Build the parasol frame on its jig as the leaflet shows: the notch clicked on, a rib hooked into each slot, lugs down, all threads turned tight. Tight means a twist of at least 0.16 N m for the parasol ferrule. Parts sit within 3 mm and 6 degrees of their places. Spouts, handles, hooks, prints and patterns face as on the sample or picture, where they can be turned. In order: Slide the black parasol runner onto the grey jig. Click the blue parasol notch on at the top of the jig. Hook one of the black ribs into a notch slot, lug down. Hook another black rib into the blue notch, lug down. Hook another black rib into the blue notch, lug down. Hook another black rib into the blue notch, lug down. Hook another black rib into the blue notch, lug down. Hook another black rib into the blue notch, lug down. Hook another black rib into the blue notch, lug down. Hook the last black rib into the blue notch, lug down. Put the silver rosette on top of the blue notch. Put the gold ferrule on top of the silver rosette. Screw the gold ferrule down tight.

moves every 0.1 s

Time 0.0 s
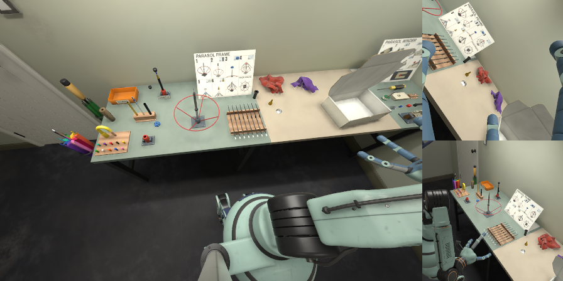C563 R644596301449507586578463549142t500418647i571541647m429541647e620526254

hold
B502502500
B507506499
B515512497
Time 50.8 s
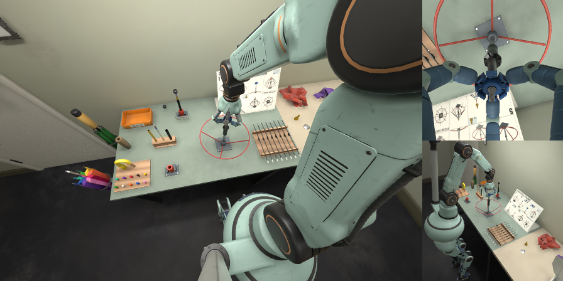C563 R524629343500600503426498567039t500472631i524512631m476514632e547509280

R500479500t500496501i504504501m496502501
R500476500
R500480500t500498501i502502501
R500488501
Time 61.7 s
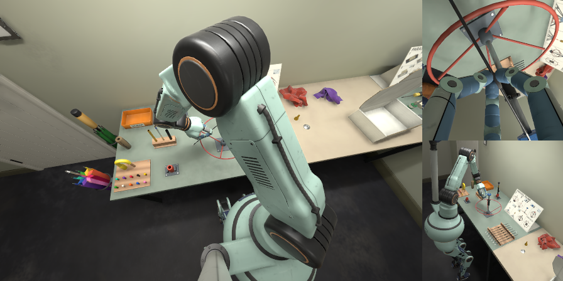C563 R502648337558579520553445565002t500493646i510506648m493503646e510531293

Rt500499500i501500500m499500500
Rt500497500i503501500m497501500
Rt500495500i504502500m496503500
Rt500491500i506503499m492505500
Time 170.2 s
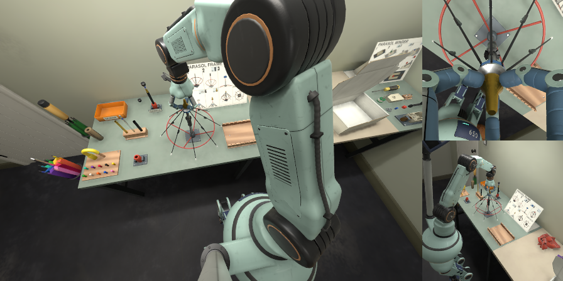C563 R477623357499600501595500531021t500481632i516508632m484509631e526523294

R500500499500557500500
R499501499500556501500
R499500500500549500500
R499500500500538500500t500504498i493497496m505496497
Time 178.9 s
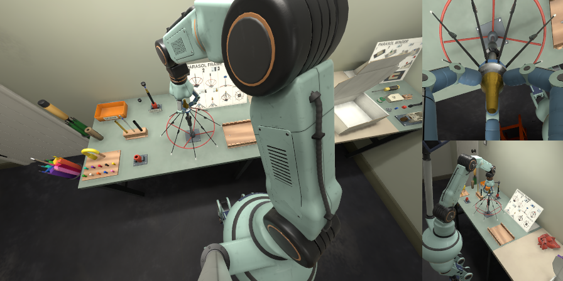C563 R477623356499600502577502436029t500477633i520511633m481511632e526523294

R500500500500484500500
R500500501500468499500
R500500501500455499500
R500500500499447500500
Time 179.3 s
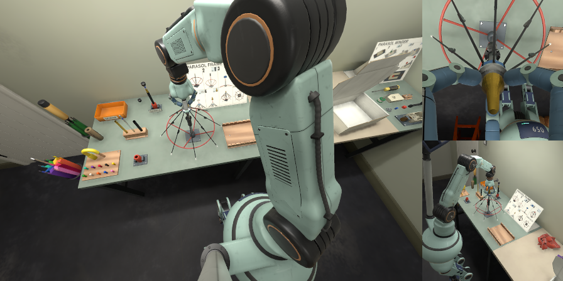C563 R477623356499600501599501484031t500477633i520512633m480512632e526523294

R500500500499443500500
R500500501500441499500
R500500501500442499500
R500500501500442500500
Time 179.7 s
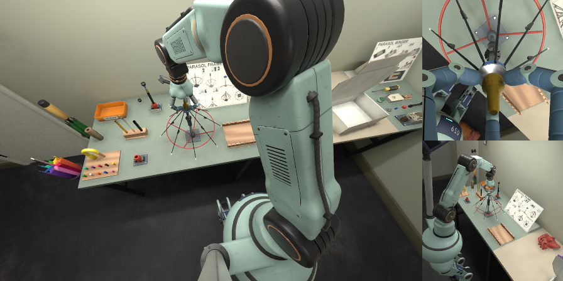C563 R477623357500600501575499566031t500477633i520512633m480512632e526523295

R500500501500441500500
R500500500500441500500
R499500500500443500500
R499500500500443499500
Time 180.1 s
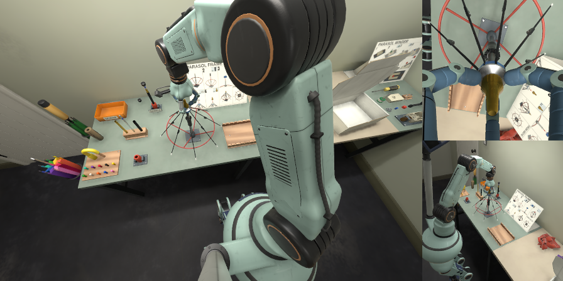C563 R477623357499600501495498600031t500477633i520512633m480512632e526523295

R500500500500442499500
R500500500500442499500
R500500500500442499500
R499500500499442500500
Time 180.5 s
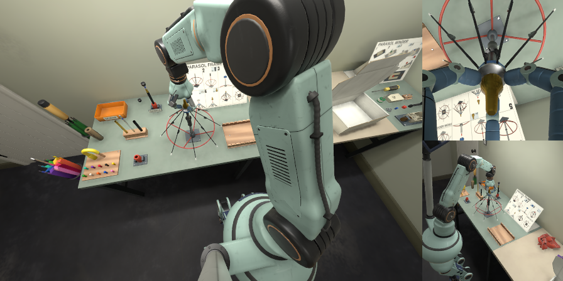C563 R477623357499600501419499559031t500477633i520512633m480512632e526523295

R499500499499442500500
R500500499500442499500
R500500500500441499500
R500500500500441500500
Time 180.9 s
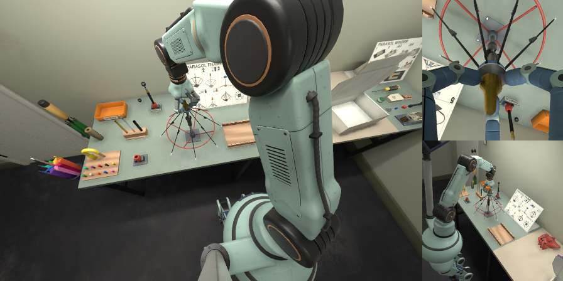C563 R477623357500600501403500475031t500477633i520512633m480512632e525523295

R500500500500442500500
R500500499500442499500
R500500499500442499500
R500500500500442500500
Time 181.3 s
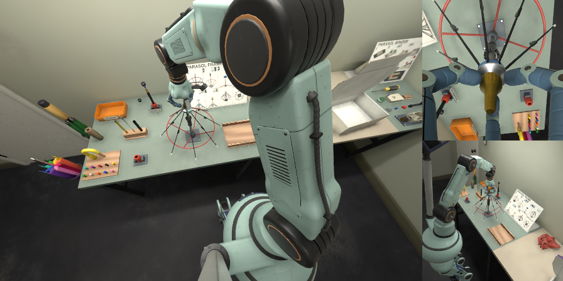C563 R477623356500600501458501409031t500477633i520512633m480512632e525523295

R501500500500442500500
R501500500500444500500t500506500i495497500m504498500
R500500500500451500500
R500500500500460500500m504498500
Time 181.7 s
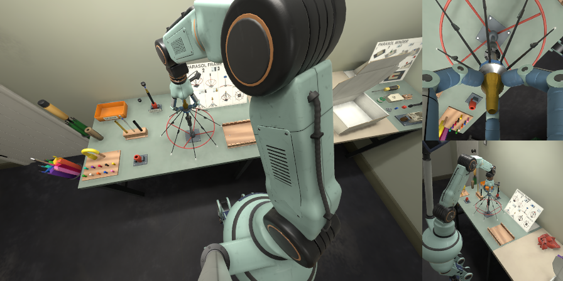C563 R477623356499600501535501406024t500480633i517510633m483510632e526523294

R500500499500477499500t500499499i500500499m504498500
Rm502499500
R500500499500499500500t500503498i495497497m503498498
R500500500t500506497i492495495m505497496
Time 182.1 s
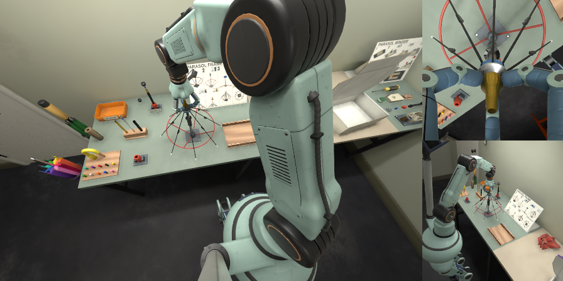C563 R477623356500600501547501412023t500479633i517510633m484509632e526523294

Ri492495496
hold
R500500500500503500500
R500500500500516500500
R499500500500532500500
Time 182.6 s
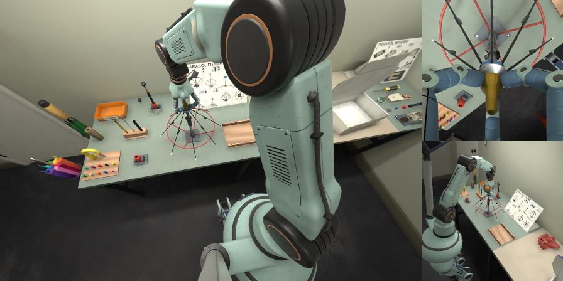C563 R477623356500600501538501407021t500480632i516509632m485509632e526523294

R499500500500545500500
R499500500501554501500i493495496m505497497
R500500500501557501500t500506497i492495495m506496496
R500500500500558500500t500507497i491494495m507496496
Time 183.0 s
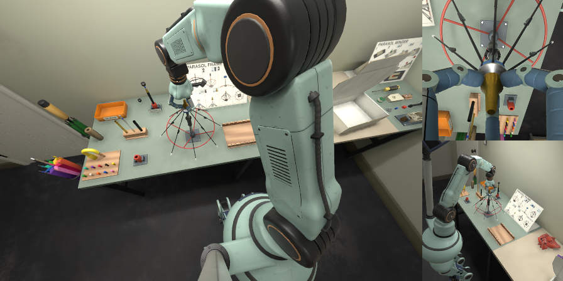C563 R477623356499600502462501407021t500480632i516509632m485509632e526523294

R500500500499559500500m507496495
R500500500500559501500
R500500500500558501500t500507496
R500500500500559500500
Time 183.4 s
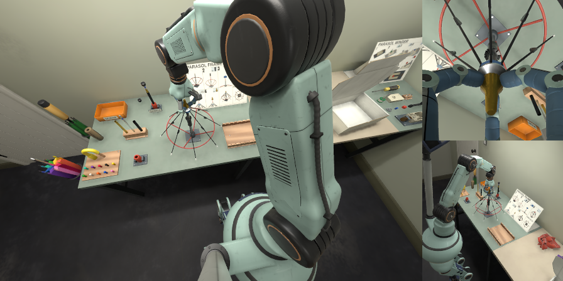C563 R477623357499600501404499471021t500480632i516509632m484509632e526523295

R500500500500558500500
R500500500500558501500
R500500500500559501500
R500500500500559500500
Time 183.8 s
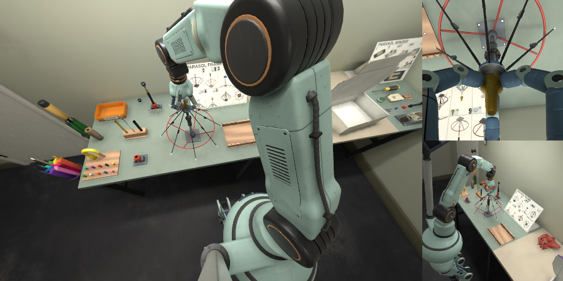C563 R477623357499600501417499556021t500480632i515509632m484509632e525524295

R500500499500558500500
R500499499501557500500
R500499499501558501500
R500500499500558501500
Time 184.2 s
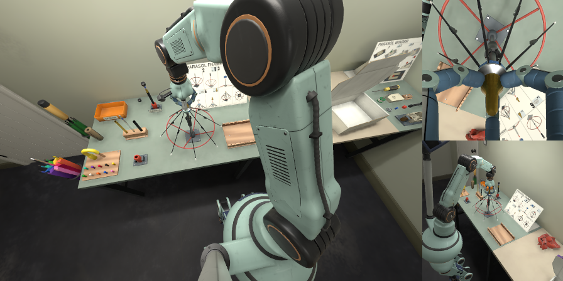C563 R477623357499600501491499600021t500481632i515510632m484509632e526523294

R500500499500559501500
R500500499500558500500
R500500499500558500500
R500500499500558500500
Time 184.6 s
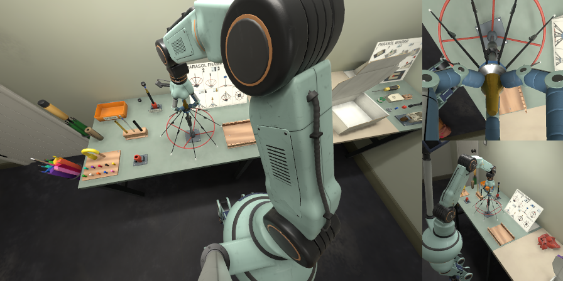C563 R477623357499600501571500570021t500481632i516510633m484509632e526523295

R500499499500558500500
R499500499500558500500
R499500499501559500500
R499499499501557500500t500506497i492493494m507494495
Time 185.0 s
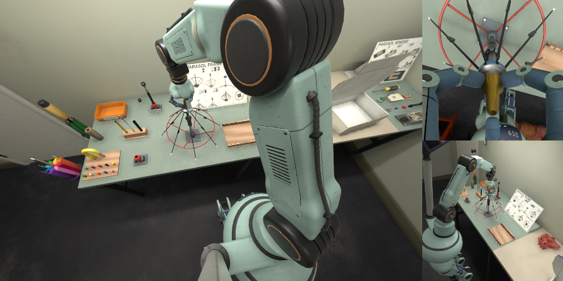C563 R477623356500600501599500489021t500481632i516510633m484509632e525523295

R499500499500550501500
R499500499500540501500t500504498i494495496m505496497
R500499499500523500500t500501499i497498499m502499499
Rt500499500i500501500m499501500
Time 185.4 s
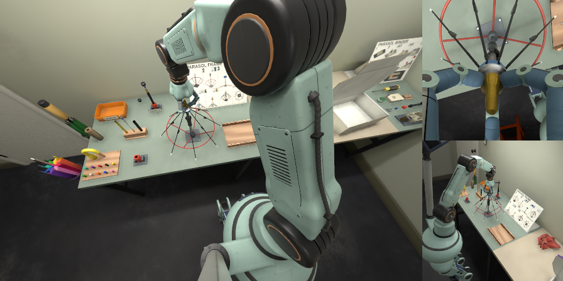C563 R477623356499600501577501436022t500480632i516509633m484509632e526523294

R499500500t500497500i502502500m497502500
Ri502502500m497502500
R500500500
Ri501501500
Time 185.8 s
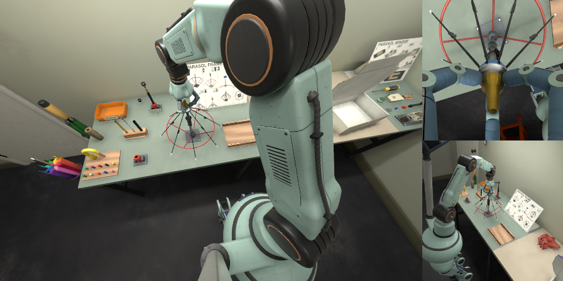C563 R477623356499600501576501435028t500477632i519511633m481511632e526523295

hold
R500500500500497500500i501501500
R500500500500484500500m499501500
R500500500500469500500i501500499
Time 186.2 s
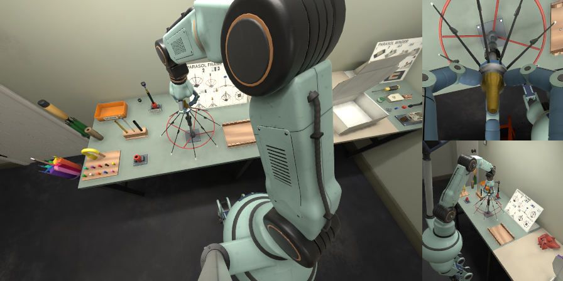C563 R477623356499600501586501449030t500477632i520512633m481511632e526523294

R500500500500455500500
R501500501500446499500m499500501
R501500501500443499500
R500500501500442500500
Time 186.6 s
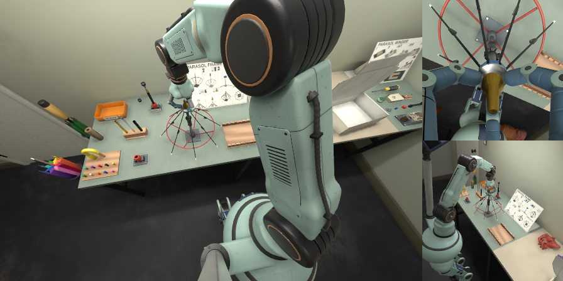C563 R477623357500600501596500528030t500477633i520512632m480512633e526523295

R500500500500442500500
R500500500500442500500
R499500500500442500500
R499500501500442499500
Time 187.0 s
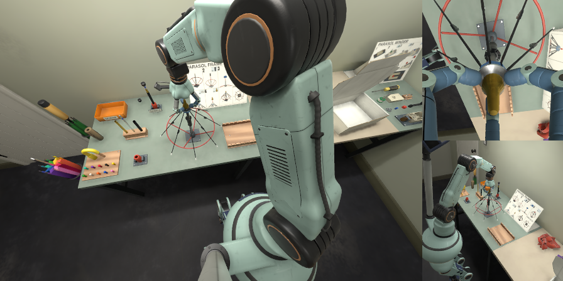C563 R477623357499600501539499592031t500477633i520512632m480512633e526523294

R500500501500442499500
R500500500500442499500
R500500500500442499500
R499500500499442500500
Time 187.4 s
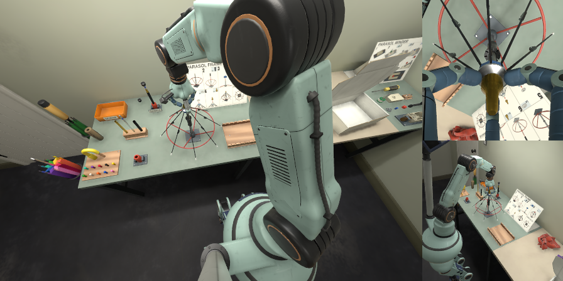C563 R477623357500600502453498588031t500477633i520512632m480512633e526523295

R499500500499442500500
R500500500500442499500
R500500499500441499500
R499500499500442500500
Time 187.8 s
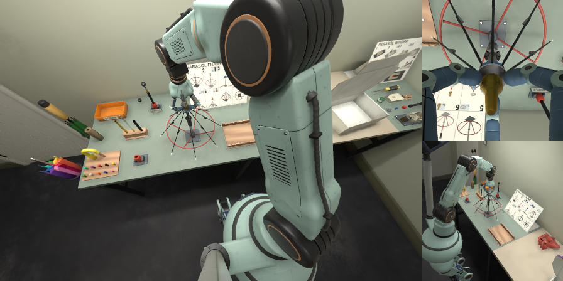C563 R477623357500600501402499520031t500477633i520512632m480512633e525523295

R499500500500443500500
R500500500500442499500
R500500499500441499500
R500500499500441500500
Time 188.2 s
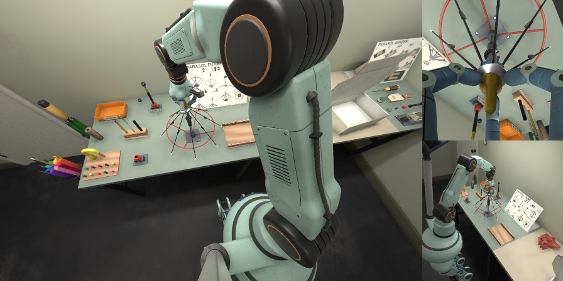C563 R477623356499600501423500436031t500477633i520512632m480512633e525523295

R501500500500442500500
R501500500500442499500
R500500500500442499500
R500500500500444500500t500505500i496498500m505497500
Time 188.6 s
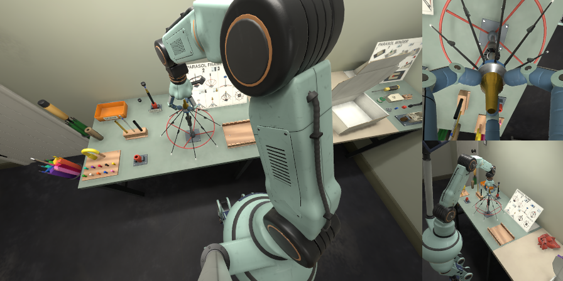C563 R477623356500600501500501400030t500477633i520512632m480511633e526523295

R501500500500450500500
R501500500500461500500i496498500
R500500499500477500500t500498499i496497500m505497499
Rt500501499i499499499m503499498
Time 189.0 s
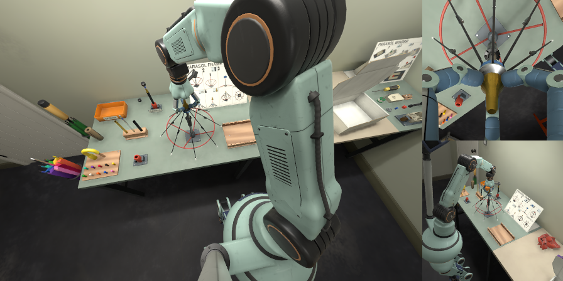C563 R477623356499600501547501412023t500479633i517510633m484509633e526523294

Rt500504497i496497496m505497496
Rt500506497i494497496m506497496
hold
Rt500504498
R500500500500503500500m505497497
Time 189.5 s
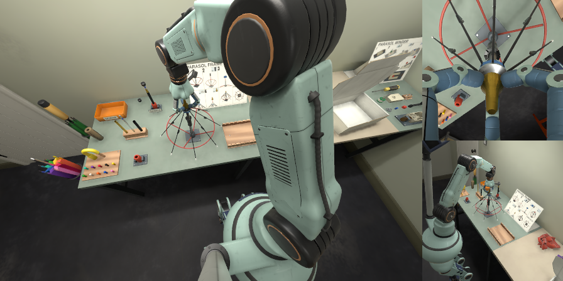C563 R477623356499600501546501411021t500480632i517510632m485508632e526523294

R500500500500516500500
R500499500500531500500
R500500500500545500500
R500500500500555500500t500505497i494496496m506497496
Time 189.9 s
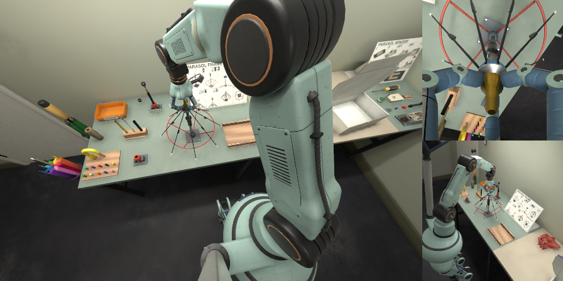C563 R477623356499600501494501400021t500480632i516510632m485508632e526523294

R500500500500558500500i493495496m507496496
R500500500500558500500t500506497i492495495m508495495
R500500500500558501500
R500500500500558501500i493495495
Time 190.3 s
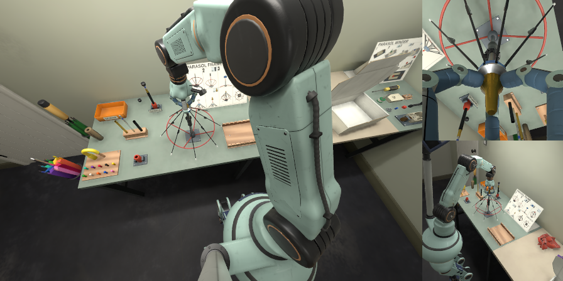C563 R477623357499600501419500441021t500480632i516509632m485508632e526523295

R500499500500558500500
R500499499500559500500
R500500499500558501500
R500500499500558501500
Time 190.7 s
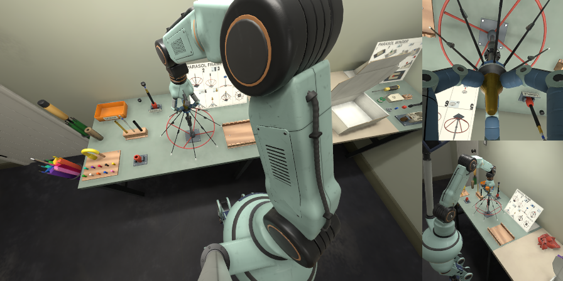C563 R477623357499600501404499526021t500480632i516509631m485508632e525524295

R500499499500558500500
R500500499500558500500
R500500499501557500500
R500499499501558501500
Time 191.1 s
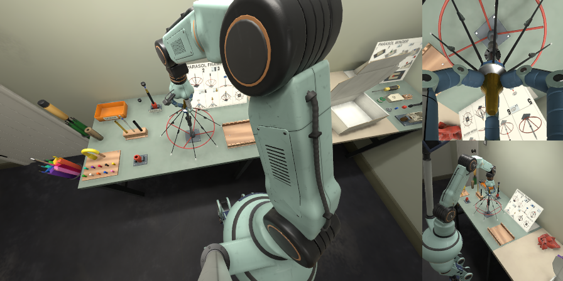C563 R477623357500600501459499591021t500480632i516509631m485508632e525524295

R500499499500559501500
R500500499500558501500
R499500499500558500500
R499499499500559500500
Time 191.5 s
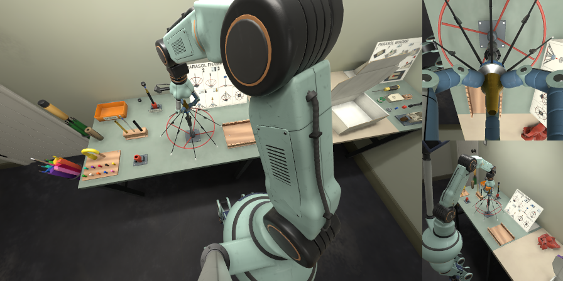C563 R477623357500600501545500590021t500481632i516509632m485508632e525524295

R499500499500559501500
R499500499501558501500
R499499499501557500500
R499500499500558500500
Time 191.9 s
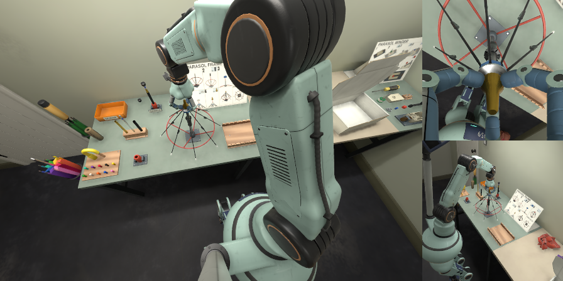C563 R477623356500600501598500522021t500481632i516509632m485508632e526523295

R499500500500558500500
R499499500500557500500
R499500500500550501500
R499500500501539501500t500504498i494496496m505496496
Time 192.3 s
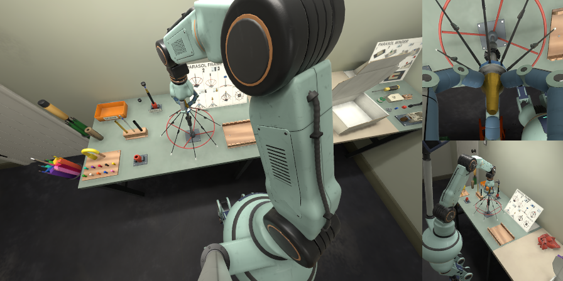C563 R477623356499600501584501446021t500481632i516509632m485508632e526523295

R500499500500523500500t500501499i498498499m502498499
Rt500499500i501501500m499500500
R500500500t500497500i502502500m497502500
Rt500497500i502502500
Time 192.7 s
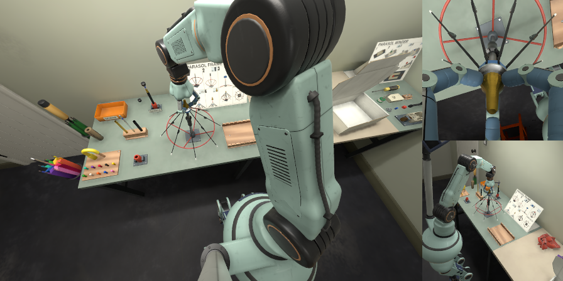C563 R477623356499600501576501435025t500478632i518510632m483510632e526523295

Rm498501500
Rm497501500
Rm497501500
R500500500500497500500m498501500
R500500500500484500500i501500500
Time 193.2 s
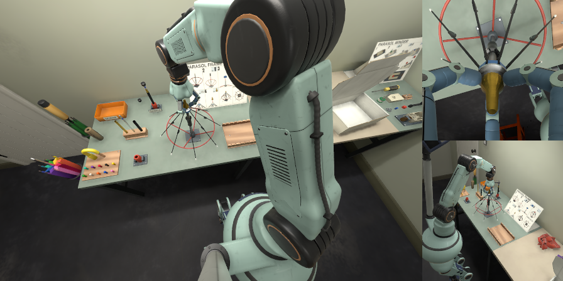C563 R477623356499600501580501440030t500477632i519511632m480511632e526523295

R500500500500469500500
R500500500500455499500
R500500501500446499500
R500500501500442500500
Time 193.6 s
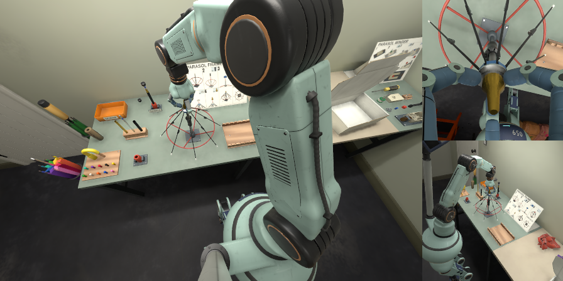C563 R477623357500600501600500506030t500476632i520511632m480511632e525523295

R500500501500442500500
R500500500500442500500
R500500500500442500500
R500500501500442500500
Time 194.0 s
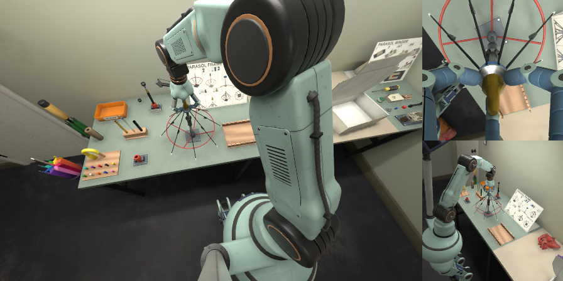C563 R477623357499600501558499581030t500476632i520511632m480511632e526523295

R500500501500442499500
R500500500500442499500
R499500500500442500500
R499500500500442500500
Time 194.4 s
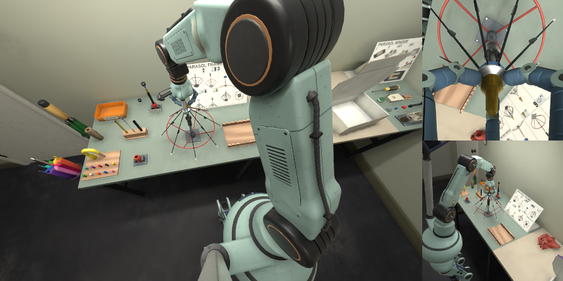C563 R477623357499600501474498597030t500476632i520511632m480511632e526523295

R500500500500442499500
R500500500500442499500
R499500499500442499500
R499500499500442499500
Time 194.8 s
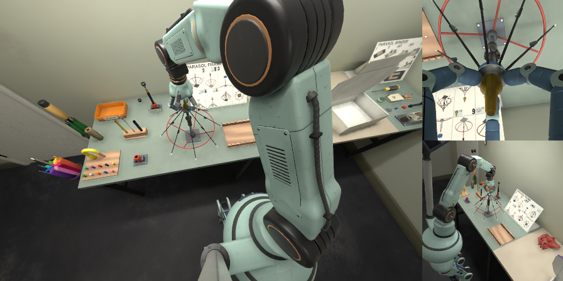C563 R477623357499600502409499541030t500476632i520511632m480511632e525523295

R500500500500441499500
R500500500499441499500
R500500499499442500500
R500500499500442500500
